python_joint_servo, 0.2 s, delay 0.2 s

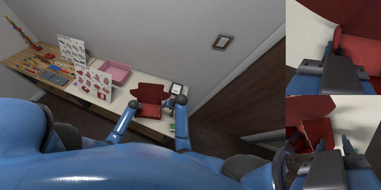R joints -7 1 115 10 -101 10, 468 -132 126, 21 20 -96, 3 -98 -19, 54. L joints -16 -5 100 -8 -72 18, 488 131 26, 42 1 -91, 3 -100 0, 13. Torso joints 676. Base. Camera 97 10 848, 53 9 -84, 16 -99 0
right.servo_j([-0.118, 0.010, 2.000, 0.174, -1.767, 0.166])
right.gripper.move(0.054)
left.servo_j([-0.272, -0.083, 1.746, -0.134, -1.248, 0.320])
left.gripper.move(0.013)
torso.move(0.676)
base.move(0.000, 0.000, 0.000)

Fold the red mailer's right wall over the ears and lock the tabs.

right.servo_j([-0.280, -0.020, 1.996, 0.010, -1.633, 0.269])
left.servo_j([-0.270, -0.081, 1.730, -0.134, -1.235, 0.321])
left.gripper.move(0.000)
